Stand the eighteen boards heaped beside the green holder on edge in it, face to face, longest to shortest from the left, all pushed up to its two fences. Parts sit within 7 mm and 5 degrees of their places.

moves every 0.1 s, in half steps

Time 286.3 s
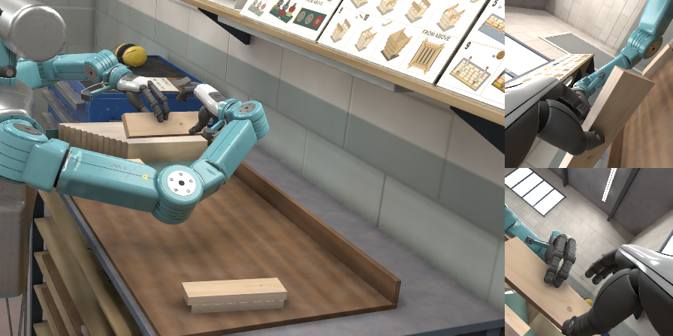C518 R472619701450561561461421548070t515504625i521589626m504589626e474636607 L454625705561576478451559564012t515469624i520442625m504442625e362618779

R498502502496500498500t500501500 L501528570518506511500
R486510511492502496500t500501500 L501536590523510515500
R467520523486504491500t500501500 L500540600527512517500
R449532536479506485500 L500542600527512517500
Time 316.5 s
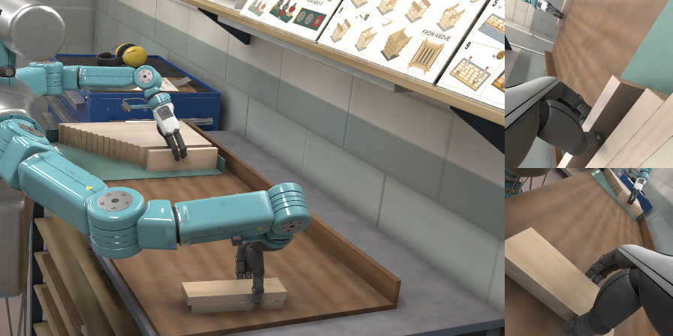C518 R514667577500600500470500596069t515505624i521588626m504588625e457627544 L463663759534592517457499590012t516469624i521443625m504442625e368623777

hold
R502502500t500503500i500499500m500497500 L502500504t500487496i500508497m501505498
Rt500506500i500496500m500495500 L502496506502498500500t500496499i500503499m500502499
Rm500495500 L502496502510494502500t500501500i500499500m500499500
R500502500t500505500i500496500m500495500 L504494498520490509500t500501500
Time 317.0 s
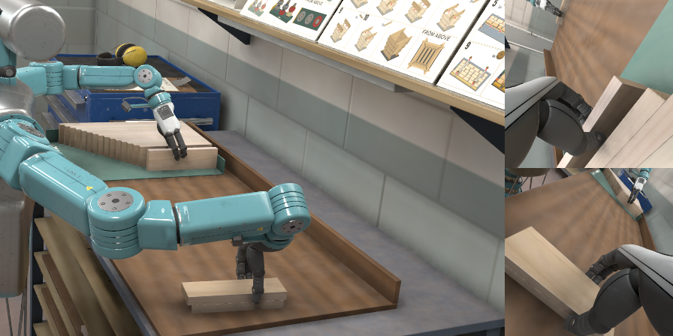C518 R514667576500600500470500596060t515509624i521585626m504584625e457627544 L463663760533592520456496590014t517471624i521442625m504441625e368622777

Rt500505500i501496500m500495500 L504492494528488513500t499501500i500498500m500498500e524468495
Ri501496500m500495500 L504492492529486515500t499502500i500498500m500498500
Rt500499500i500496500m500500499 L504492492531486517500t499505500i500492500m500493500
Rt500501500i500500499m500499500 L506494490531486517500t499511500i500487500m500487500
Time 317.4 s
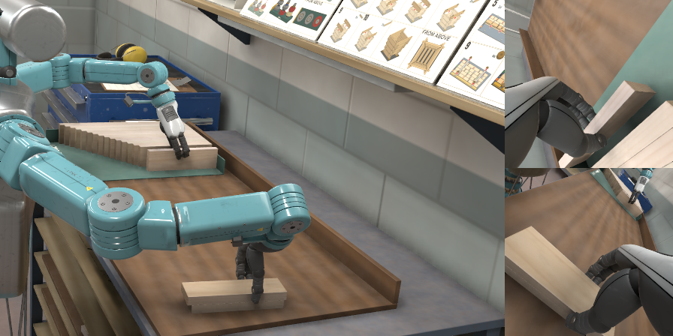C518 R514667576500600500470500596055t515511624i521582626m504581626e457627544 L463661759520589542449473582020t516474625i521438625m504438625e375616776

Rt501516498i499492499m500495499 L506494490531486517500t500514500i500483500m500483500
Rt502531494i499483497m500490498 L504494492531486517500t500516500i500482500m500482500
R500496502t503540489i499475495m500486496 L504496492531486517500i500487500m500487500
R500490504 L504502494531486517500t500506500i500492500
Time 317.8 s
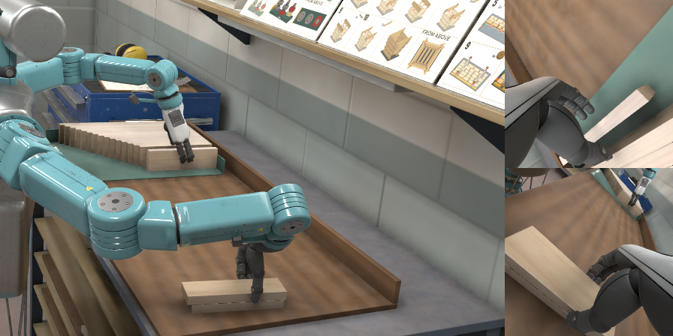C518 R514667577500600500470500596052t516514624i521581625m504581625e457627544 L464659758504578562446449567057t515490625i521418625m504418625e385611771

R495466514502500502500t503539489i500473495m500484497 L502508498531486517500
R489444528506498504500e502482502 L500512502529488515500
R480442551510496504500 L498512504524490513500
R471452575514494507500 L496510504516494509500
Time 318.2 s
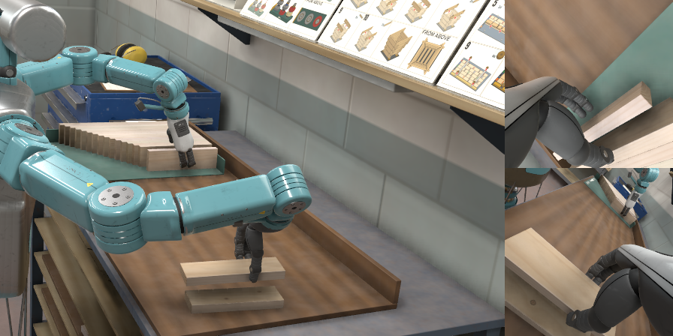C518 R512658583498600504469496595051t516514624i521580625m504580625e457625544 L463661759490563577448431550062t515492625i521415625m504415625e394609765

R467464589516492509500 L496508506508496506500
R467472593518492511500 L496508510
R464476595520492511500 L493504518e492498506
R464476597520492511500 L493502524e486496509
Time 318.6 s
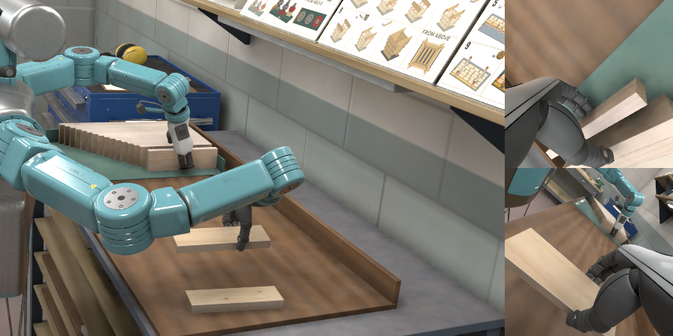C518 R505651603491598515464482592051t516513624i521580625m504580625e459627547 L462662761487560579449428546062t515492625i521415625m504415625e394609765

R464474597518492511500 L495500526e486498509
R467476593518494511500 L495502528e486500509
R471482575516494509500 L495500524
R480488553512496504500 L495498518
